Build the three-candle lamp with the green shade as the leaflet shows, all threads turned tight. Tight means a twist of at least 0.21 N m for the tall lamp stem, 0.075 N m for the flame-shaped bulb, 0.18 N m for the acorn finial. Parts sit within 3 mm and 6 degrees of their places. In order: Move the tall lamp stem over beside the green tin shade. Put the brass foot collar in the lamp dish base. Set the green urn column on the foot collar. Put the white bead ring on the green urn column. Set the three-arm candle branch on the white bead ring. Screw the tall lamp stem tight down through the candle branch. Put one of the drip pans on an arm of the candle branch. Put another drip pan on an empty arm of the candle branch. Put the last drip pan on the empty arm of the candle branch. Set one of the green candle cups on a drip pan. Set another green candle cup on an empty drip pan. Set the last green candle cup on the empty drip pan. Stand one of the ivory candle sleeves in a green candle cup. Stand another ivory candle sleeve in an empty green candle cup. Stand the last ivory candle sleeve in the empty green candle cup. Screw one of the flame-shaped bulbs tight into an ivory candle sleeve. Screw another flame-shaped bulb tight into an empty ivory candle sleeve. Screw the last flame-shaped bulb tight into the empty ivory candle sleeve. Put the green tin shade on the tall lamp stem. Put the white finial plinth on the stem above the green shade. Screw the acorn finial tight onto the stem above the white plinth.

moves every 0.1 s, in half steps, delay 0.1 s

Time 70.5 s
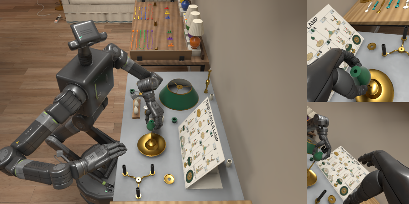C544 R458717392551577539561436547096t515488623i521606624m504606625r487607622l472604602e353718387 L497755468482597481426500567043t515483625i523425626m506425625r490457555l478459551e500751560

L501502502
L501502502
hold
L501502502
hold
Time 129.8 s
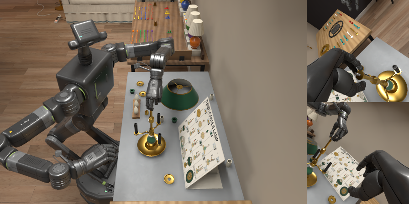C544 R457717392552576539560435546027t515517624i515576626m507544574r490541566l479539559e349698387 L497717468501600502510498599026t514475624i523434626m505434625r490457556l478458551e518688564

L500498500500400500500i501500500r500502506l501502505
L500498500500396500500r500501504l501501504
L500498500499392498500i501501499r500503504l501502504
L502498499499392498500r500502504l500500504e478444410
L503500501500396500500l500500504e464428413
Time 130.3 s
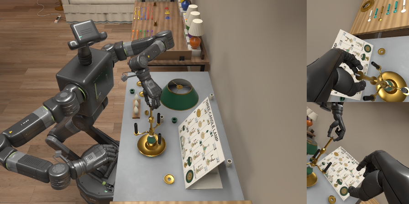C544 R457717392552576539560435546027t515517624i515576626m507544574r490541566l479539559e349698387 L496717468500600501426500567025t515474624i524433626m506433625r490459562l479461556e515674554

L501500502500428500500
L501496502500468500500r500499501e481468472
L502498504500492500500r500499501
Lr500499501
hold
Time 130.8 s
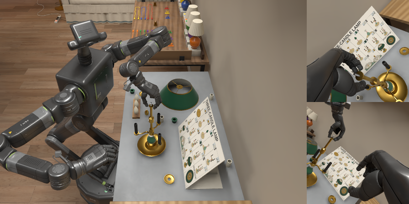C544 R457717392552576539560435546027t515517624i515576626m507544574r490541566l479539559e349698387 L496716467500600500402500521025t515474624i524434625m506433625r490460565l478461560e510663543

hold
L500500500501502502500t500498500i500501500m500502500
L501500502501506502500t500495500i500504500m500505500
L502498504500514500500t500495500m500505500
L502498504498528501500t500495500i500504500m500501500
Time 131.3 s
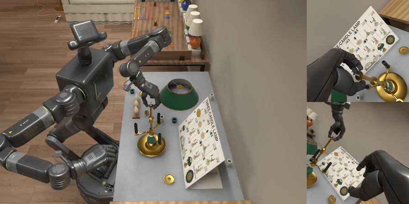C544 R457717392552576539560435546027t515517624i515576626m507544574r490541566l479539559e349698387 L496717467500600501403500523022t515472624i524435625m506435626r490460566l478461560e510663543

L502500504499558503500t501495499i499501500m500503499
L500500504501588502500t501486495i499505498m500507496r500500498l501500498
L502500504500602500500t501480493i498508497m500511495r500500497
L502500504498608501500t499483494i499507497m500510496l501500497e517556577
L501498502498604501500t499483494i499508497m500510496r500500497
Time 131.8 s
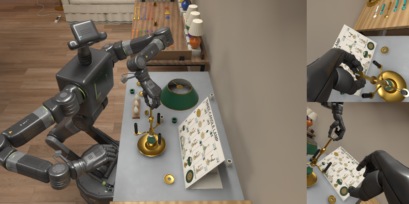C544 R457717392552576539560435546027t515517624i515576626m507544574r490541566l479539559e349698387 L496717468500600502432499573016t517468624i524438625m506437625r490460564l479461558e515672557

L503498501498600501500t498482494r500500497l500500497
L503498501498598501500i499509498m499511496r500500497
L503498501498596501500r500500497l500500498
L503498501498600501500i498508498r500499497l500499498
L503498501498604501500t498482494i498507498m500510496l500499498
